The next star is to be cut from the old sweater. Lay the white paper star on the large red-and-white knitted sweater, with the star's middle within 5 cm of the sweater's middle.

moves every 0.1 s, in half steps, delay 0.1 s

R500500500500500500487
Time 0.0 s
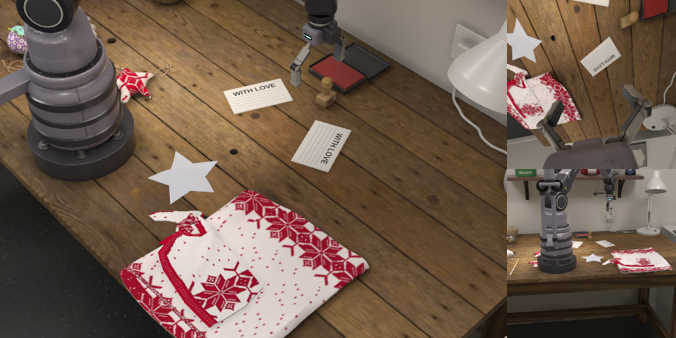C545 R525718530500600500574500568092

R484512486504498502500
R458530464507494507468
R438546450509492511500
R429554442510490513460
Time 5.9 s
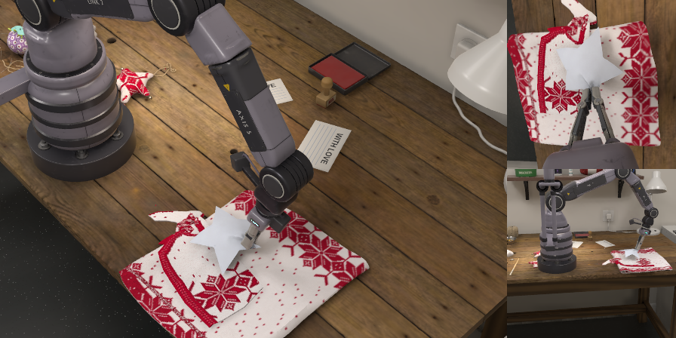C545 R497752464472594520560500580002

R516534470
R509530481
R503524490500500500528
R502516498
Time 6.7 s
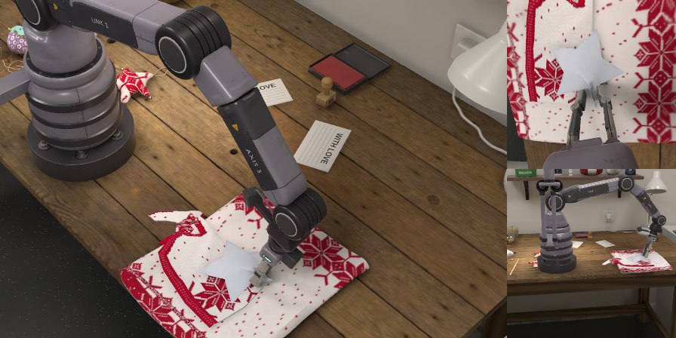C545 R501761456472594520560500580024

hold
hold
R502482496500500500539
R505460495500500500540
R509440493500500500540
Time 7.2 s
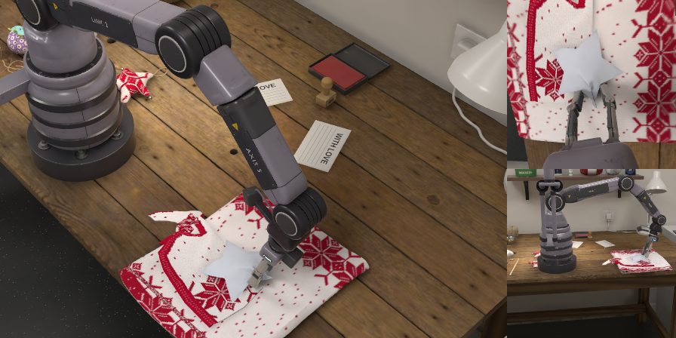C545 R501760456472594520560500580031

R509430495500498500540
R509424495500498500540
R507424495500500500539
R507432495
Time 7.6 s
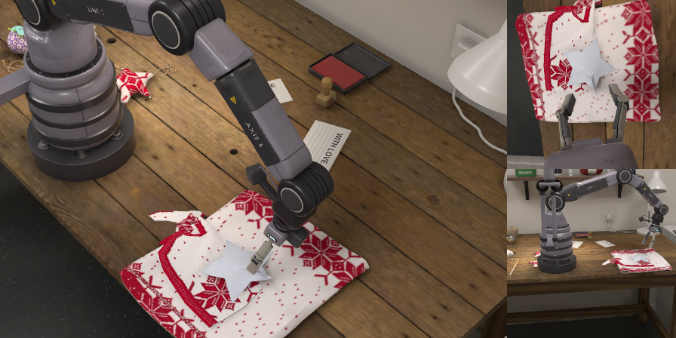C545 R503745455472594520559500581062

R504446497
R502470498
R500490500
hold
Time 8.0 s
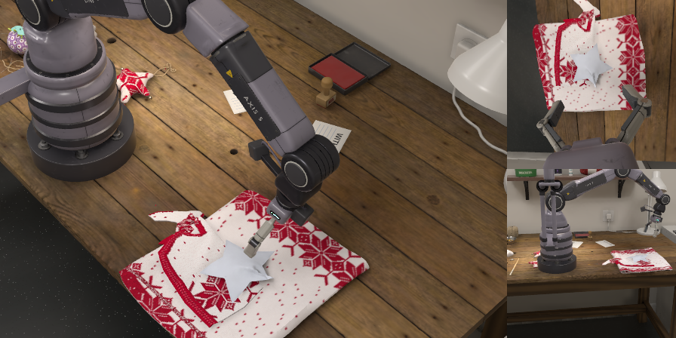C545 R504734454472594520559500580092

hold
hold
hold
hold
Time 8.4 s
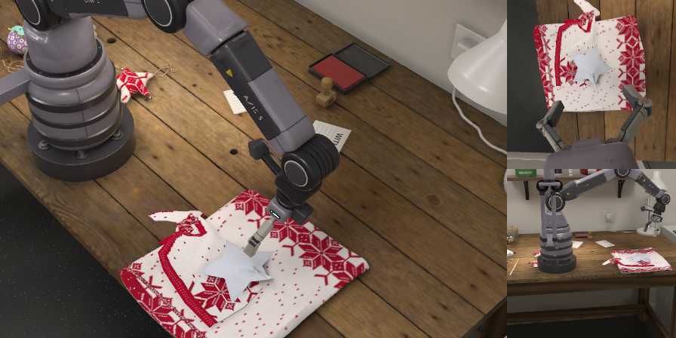C545 R504733454472594520559500580092

hold
hold
hold
hold
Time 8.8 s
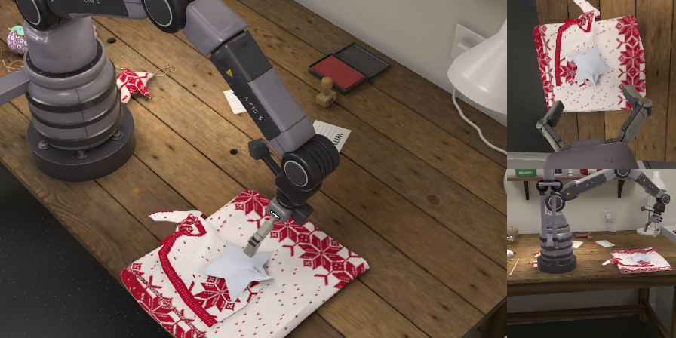C545 R504733454472594520559500580092

done
